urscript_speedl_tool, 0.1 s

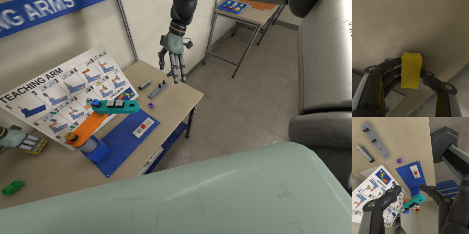R -45 368 458, -32 92 -23, 59 0 -81, 39, tips 0 -29 145, 23 102 129, 0 28 147, -23 102 129. L -735 630 197, -1 100 0, -99 -1 13, 32, tips 0 26 144, 23 -24 146, 0 -24 146, -23 -24 146. Base. Camera 1482, 0 86 50, 100 0 0

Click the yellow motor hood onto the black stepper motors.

speedl(in_tool([0.000, 0.000, 0.000, 0.00, 0.00, 0.00]), a=5) # right
rq_move(176) # right
set_thumb([0.000, 0.000, 0.000]) # right
set_index([0.000, 0.000, 0.000]) # right
set_middle([0.000, 0.000, 0.000]) # right
set_ring([0.000, 0.000, 0.000]) # right
speedl(in_tool([-0.006, -0.006, -0.054, 0.00, 0.00, 0.00]), a=5) # left
rq_move(220) # left
set_thumb([0.000, 0.000, 0.000]) # left
set_index([0.000, 0.000, 0.000]) # left
set_middle([0.000, 0.000, 0.000]) # left
set_ring([0.000, 0.000, 0.000]) # left
set_base([0.000, 0.000, 0.00])
